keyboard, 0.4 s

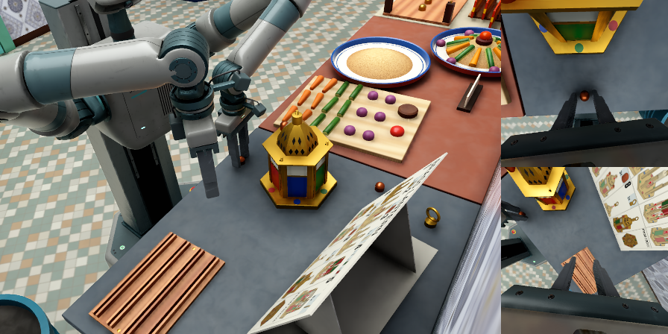R -122 554 577, 0 100 0, 23 0 -97, 42. L -91 784 907, 0 100 0, -49 0 -87, 38. Base. Camera 794, -5 67 74, 100 8 0

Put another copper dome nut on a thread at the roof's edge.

L> r8 x37
